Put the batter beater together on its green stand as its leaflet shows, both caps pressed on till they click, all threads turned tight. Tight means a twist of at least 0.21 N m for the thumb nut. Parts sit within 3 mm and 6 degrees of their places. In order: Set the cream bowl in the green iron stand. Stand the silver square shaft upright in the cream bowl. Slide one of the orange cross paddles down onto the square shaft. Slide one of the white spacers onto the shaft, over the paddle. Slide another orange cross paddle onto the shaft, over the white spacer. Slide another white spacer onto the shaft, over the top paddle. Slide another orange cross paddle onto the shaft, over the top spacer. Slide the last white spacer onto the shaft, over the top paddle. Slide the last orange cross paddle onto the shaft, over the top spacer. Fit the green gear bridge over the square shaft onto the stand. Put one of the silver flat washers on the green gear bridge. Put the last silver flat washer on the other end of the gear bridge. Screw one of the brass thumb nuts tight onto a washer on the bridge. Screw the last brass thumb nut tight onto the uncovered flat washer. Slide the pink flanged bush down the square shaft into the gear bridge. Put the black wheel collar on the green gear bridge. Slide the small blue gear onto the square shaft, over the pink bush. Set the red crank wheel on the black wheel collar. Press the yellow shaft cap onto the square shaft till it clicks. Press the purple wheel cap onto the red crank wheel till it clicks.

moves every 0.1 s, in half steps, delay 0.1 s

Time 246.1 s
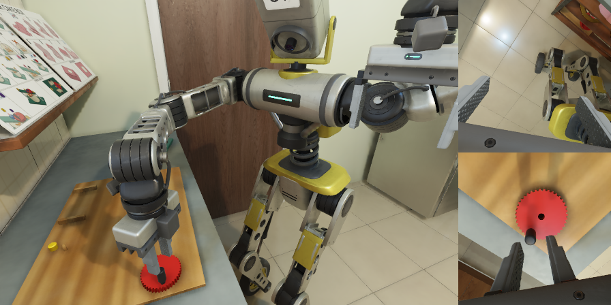C526 R465594321500600500533500594030e459542393 L563536334500600500432500573110e633498333

R497500499
hold
hold
R498522501500504500500
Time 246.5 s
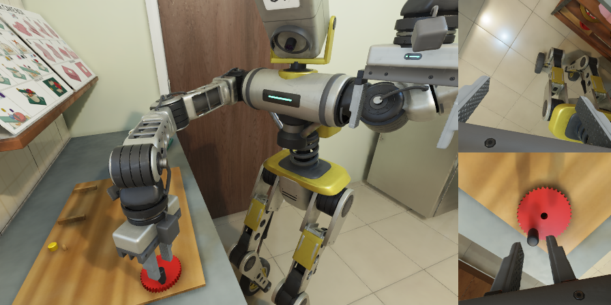C526 R464595321500600500533500594030e459542393 L563536334500600500432500573110e633498333

R496542500500508500500
R496546500500508500500
R498536501
R498520501
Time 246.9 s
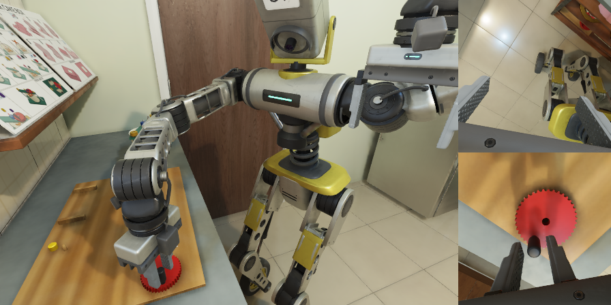C526 R464602321500600500537500593030e459546393 L563536334500600500432500573110e633498333

R498506501
R500500500
R502500499500500500470
hold
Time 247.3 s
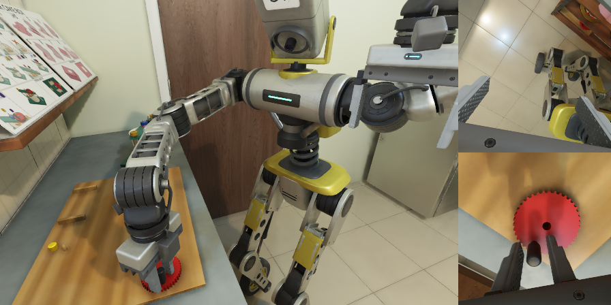C526 R464604321500600500537500593030e459547394 L563536334500600500432500573110e633498333

R500500500
hold
hold
hold
R497482508
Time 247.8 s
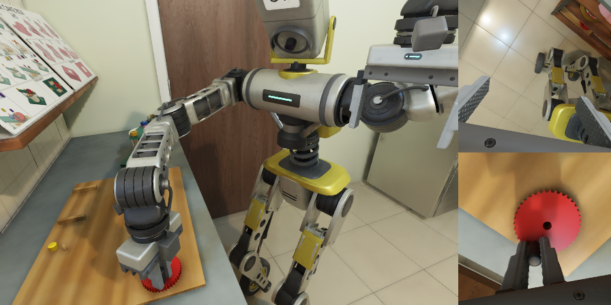C526 R464604321500600500537500593015e459547394 L563536334500600500432500573110e633498333

R494466520501498502500
R487462545500492500500
R483468571502486499500
R477474591502482499500
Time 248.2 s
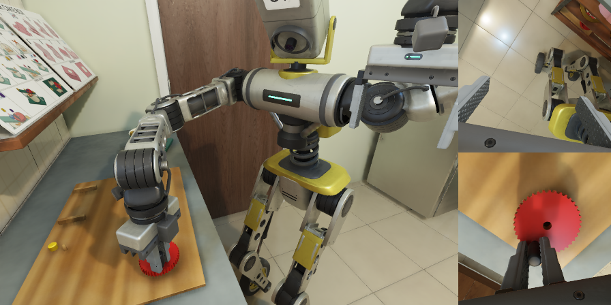C526 R461596333500600500531500595015e450545402 L563536334500600501432500573110e633498333

R476478603500480500500
R473480611502480499500
R473480611502478499500
R474480608502478499500
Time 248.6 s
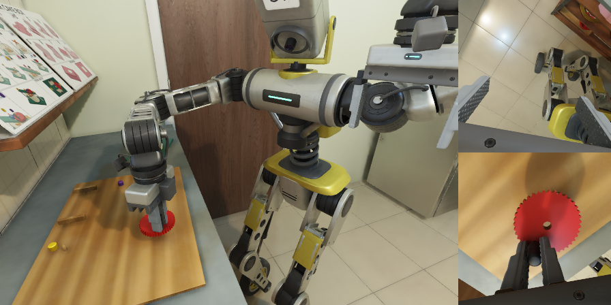C526 R455592356499600499516501599015e437544422 L563536334500600501432499573110e633498333

R474480608502478499500
R473478611502478499500
R473476611502478499500
R472476609502478499500
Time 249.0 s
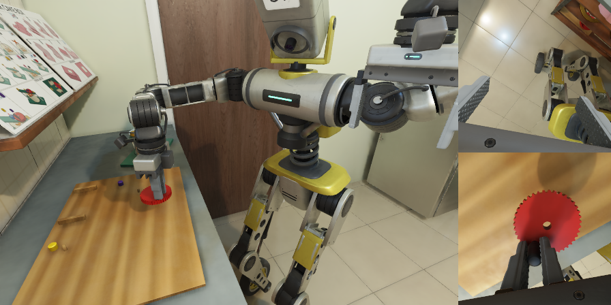C526 R450588376500600499502501600015e431542445 L563536334500600501432499573110e633498333

R473474606502478499500
R473472606502478499500
R473470606500480500500
R471470607500480500500
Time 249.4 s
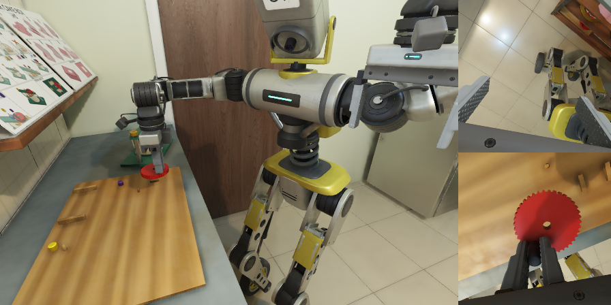C526 R444582399500600499486501599015e432539469 L563536334500600501432499573110e633498333

R470468605502478499500
R472468604502478499500
R472468604502480499500
R470468605500480500500
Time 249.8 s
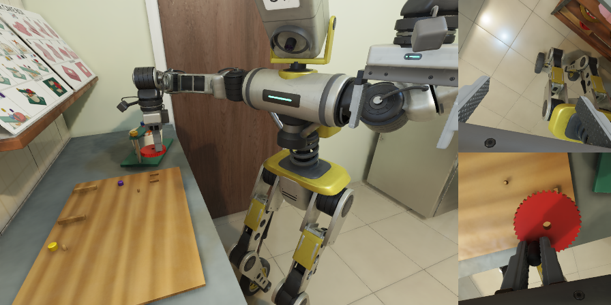C526 R438575421500600500471500596015e442536492 L563536334500600501432499573110e633498333

R469466603500478500500
R469468603500478500500
R467470602502478499500
R467472602503478501500
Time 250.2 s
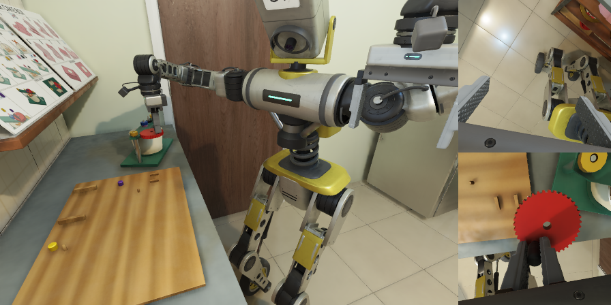C526 R432569443501600499456501590015e457532509 L563536334500600501432500573110e633498333

R465472603501478502500
R463476604500478500500e556498538
R463480604500478500500e550494528
R461486605502478499500e551474526
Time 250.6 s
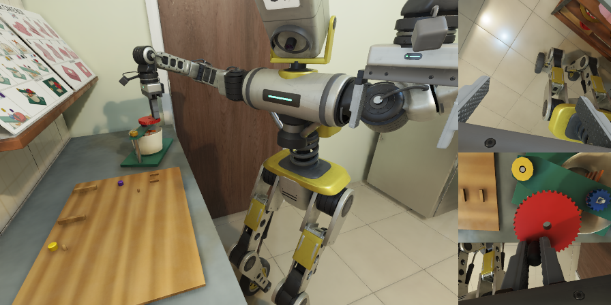C526 R424564466501600499443501582015e470531517 L563536334500600500432500573110e633498332

R460488603503480501500e548458520
R463496593501480502500e538456512
R468504580501482502500e525472506
R475516557e515488504
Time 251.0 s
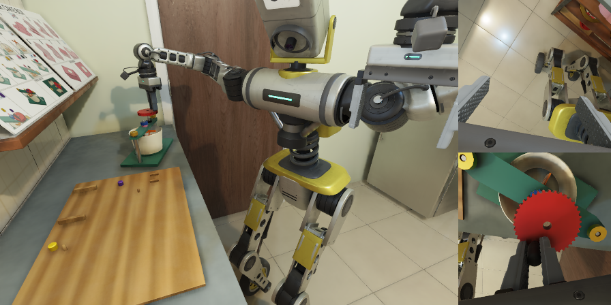C526 R416563486501600500432501573015e478523520 L563536334500600500432500573110e633498332

R484524533501496502500
R493518514500498500500
hold
hold
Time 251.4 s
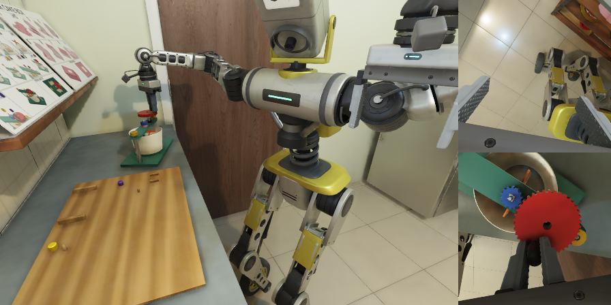C526 R414566491501600500430501572015e479523520 L563536334500600500432500573110e633498332

hold
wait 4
R499502498
R497506499
R497510499
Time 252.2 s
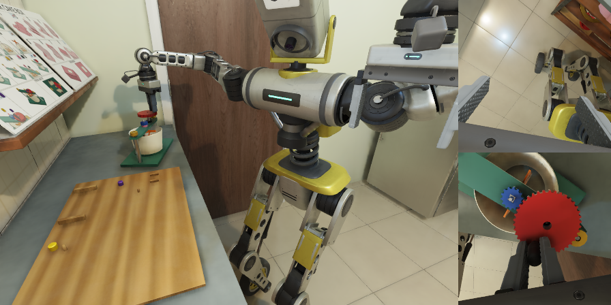C526 R414567490501600500430501572015e478523520 L563536334500600500432500573110e633498332

R500512500
R500508500
hold
R500500500
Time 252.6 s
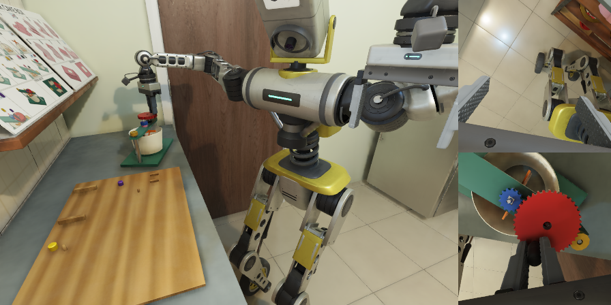C526 R414568490501600500430501572015e479523520 L563536334500600500432500573110e633498332

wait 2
R500508500
R500516500
R500520500
R500524500
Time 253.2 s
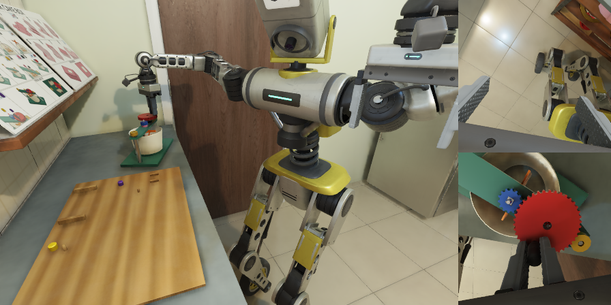C526 R414570490500600500430500572015e479523521 L563536334500600501432499573110e633498332

R500524500
R498524501500500496500
hold
hold
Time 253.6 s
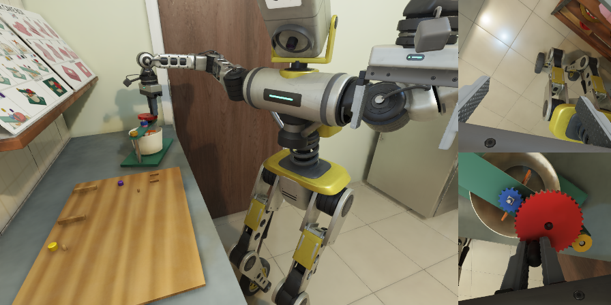C526 R414570490498600500430499572015e480523521 L564536334500600501432499573110e633498332

R496514502
R496506502
R496498502
R498492501
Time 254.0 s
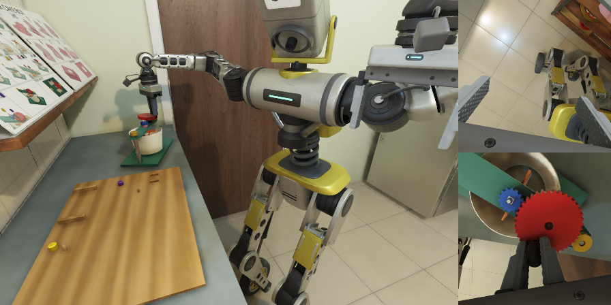C526 R414570490500600500430500572015e479523520 L563536334500600500432500573110e633498332

R500490500
hold
hold
hold
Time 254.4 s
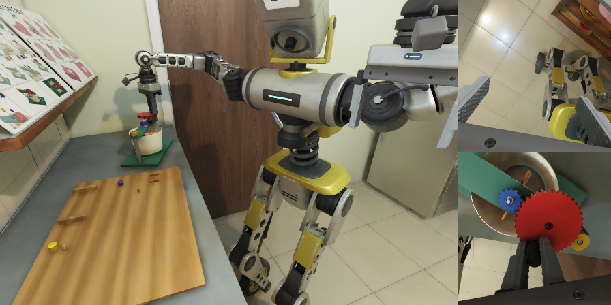C526 R414569490501600500430501572015e479522520 L563536334500600500432500573110e633498332

R500506500503496497500
R500510500508492492500
R500512500509492491500
R499510503508492492500
R499512503
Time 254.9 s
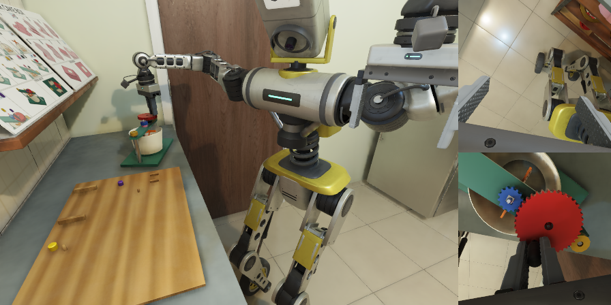C526 R414570490505600505427500568015e475522519 L563536334500600501432499573110e633498332

hold
hold
R501504502501498497500
R503496501
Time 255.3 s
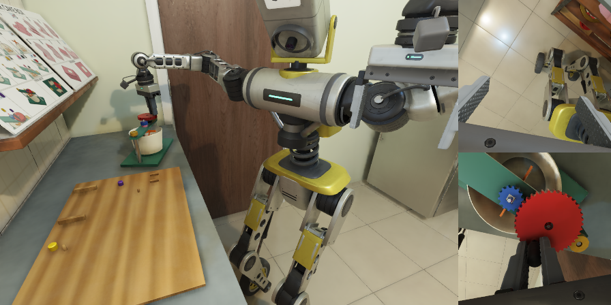C526 R414570491506600506426500567015e475522519 L563536334500600501432499573110e633498332

R503494501
hold
hold
hold
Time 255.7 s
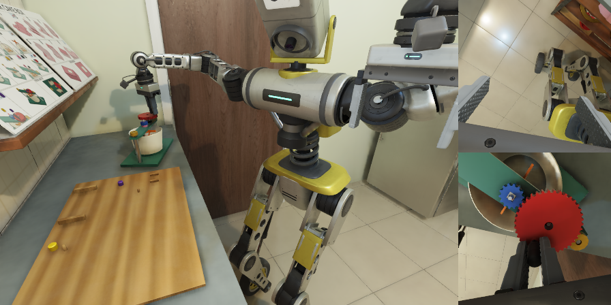C526 R414569491507600506425501567015e475522519 L563536334500600500432500573110e633498332

hold
R498502501
R498506501
R500508500
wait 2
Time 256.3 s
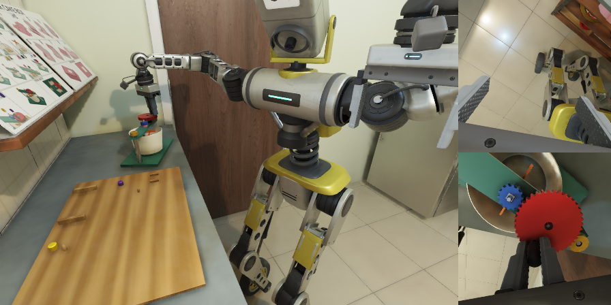C526 R414570491507600506425501567015e475522519 L563536334500600500432500573110e633498332

hold
R500506500
R500510500
R500512500
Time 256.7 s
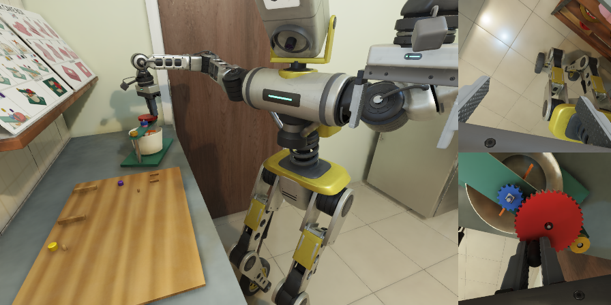C526 R414571491507600506425501567015e475522519 L563536334500600500432500573110e633498332

R500512500
hold
hold
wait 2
R500502500500500500511
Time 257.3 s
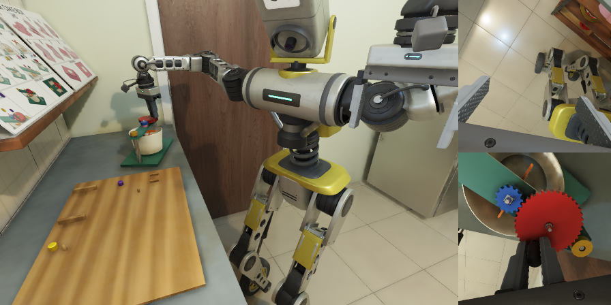C526 R414573491506600506425501567015e475522519 L563536334500600500432500573110e633498332

hold
hold
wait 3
R500476500e495504498
R498452496e491496495
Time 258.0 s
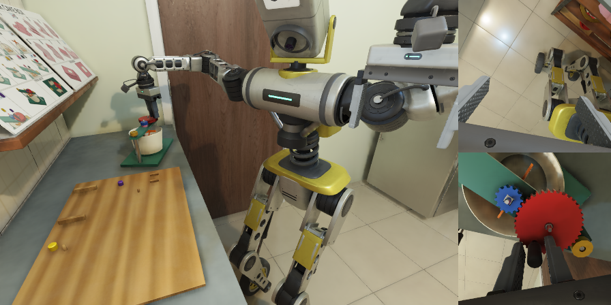C526 R414573491507600506425501567026e475522519 L563536334500600500432500573110e633498332

R495444478498502501500e487482490
R491452456496504502500e481478487
R490468428495508504500e472480482
R491484406494510507500e462494478
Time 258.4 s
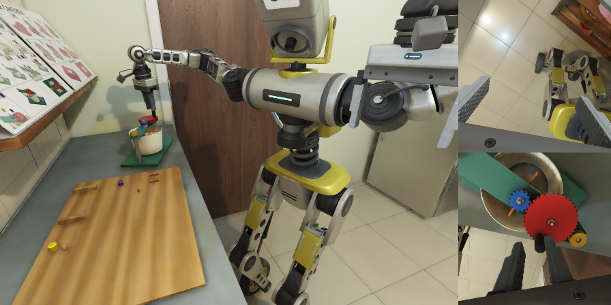C526 R413562484505600504427501568026e471519516 L563536334500600500432500573110e633498332

R496502392494510507500e455518478
R499516391492512508500
R500526393492512508500
R502530392492512508503
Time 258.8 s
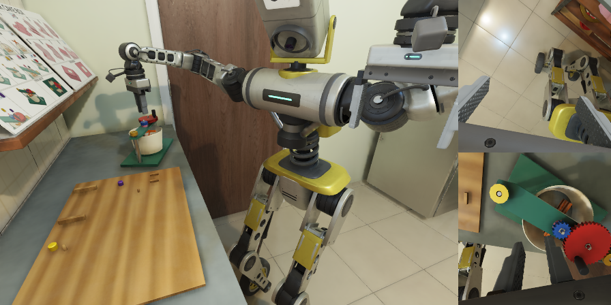C526 R412563462500600500433500574026e461524511 L563536334500600500432500573110e633498332

R502534392492512508500
R501538394492512508500
R501538394492512508500
R501538394492510508500
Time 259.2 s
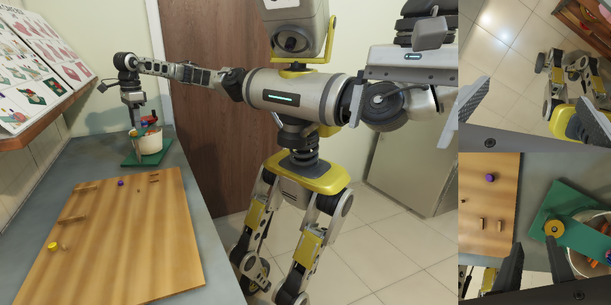C526 R412571436493600495440500580029e448536500 L563536334500600500432500573110e633498332

R499538395493510510500
R497540396495512509500
R497538394495512509500
R495538395493512510500
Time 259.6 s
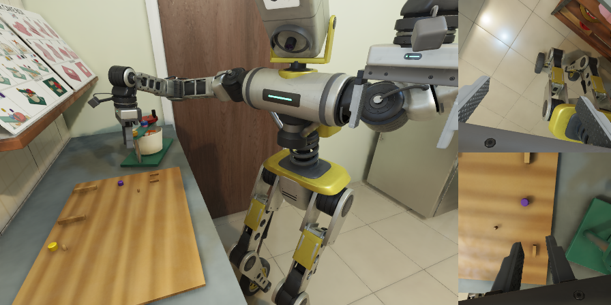C526 R412579416488599492446500584029e439550483 L563536334500600500432500573110e633498332

R493536396493512510500
R491536397495512509500
R489534396495510509500
R486532395496510511500
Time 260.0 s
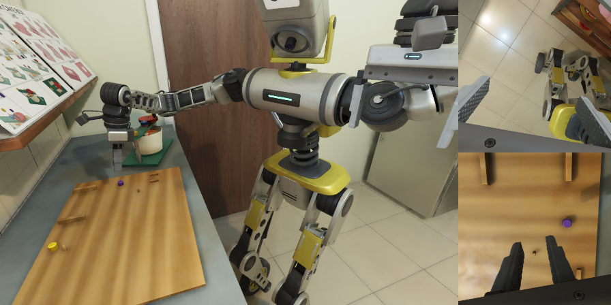C526 R410586394480598490454500589029e435558463 L563536334500600500432500573110e633498332

R483528394496512511500
R481526393493512510500
R477524394493510510500
R473522396496510511500
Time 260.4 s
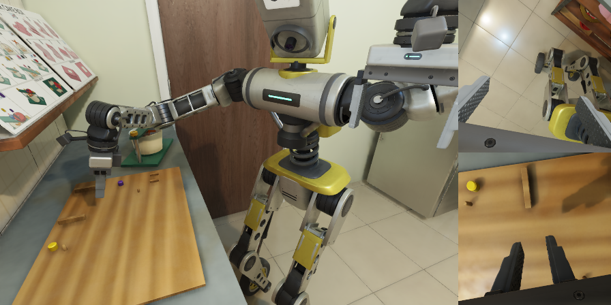C526 R407592371473596488462500592029e436560442 L563536334500600500432500573110e633498332

R469522400496512511500
R466526410496510511500
R464528435497506508500
R469528459
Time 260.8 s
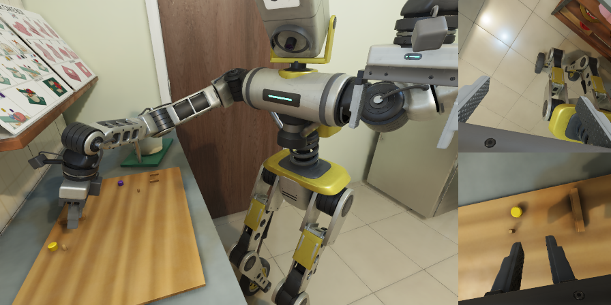C526 R400598350465593489469500595029e440558423 L563536334500600500432500573110e633498332

R479518483498502501500
hold
hold
hold
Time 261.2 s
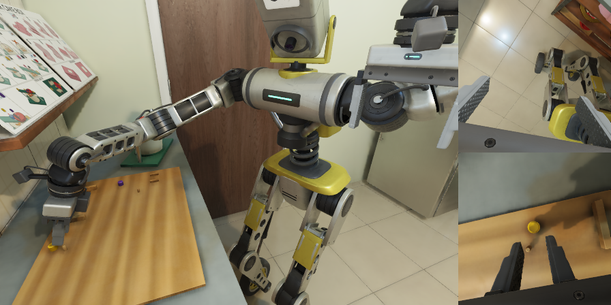C526 R397601346464593488470500595029e441558420 L563536334500600500432500573110e633498332

hold
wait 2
R498502501
hold
hold
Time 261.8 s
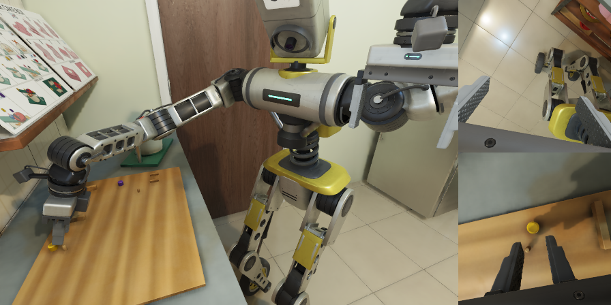C526 R397601347465593488470501595029e441558420 L563536334500600500432500573110e633498332

hold
R487512495
R472524491503500501500
R469528490
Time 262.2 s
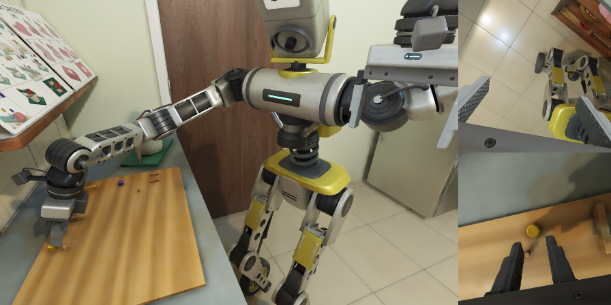C526 R394604346464593489470500595029e442557418 L563536334500600500432500573110e633498332

R476524491
R487514495498500501500
hold
hold
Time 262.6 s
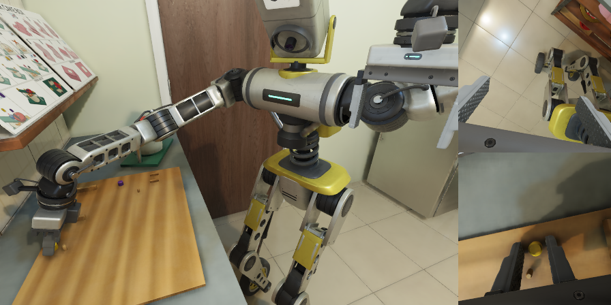C526 R391607345464593489470500595029e444557415 L563536334500600500432500573110e633498332

hold
hold
R500500500500500500471
hold
hold
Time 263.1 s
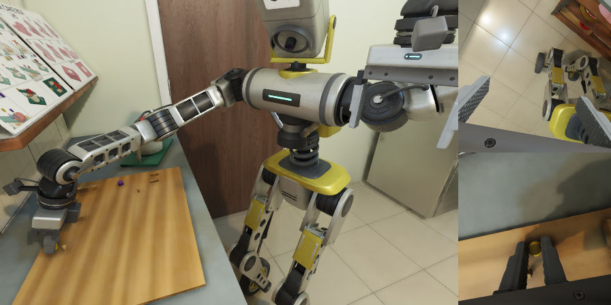C526 R391607345464593489470500595016e444557415 L563536334500600500432500573110e633498332

hold
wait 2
R509490511
R519480527
R518476555
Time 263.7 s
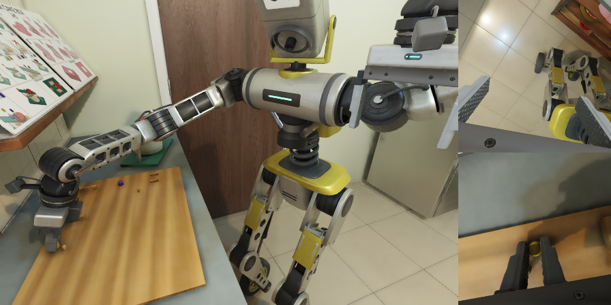C526 R393604348464592489470500595016e442558419 L563536334500600501432500573110e633498332

R514476577
R511476594
R512476602
R514472605
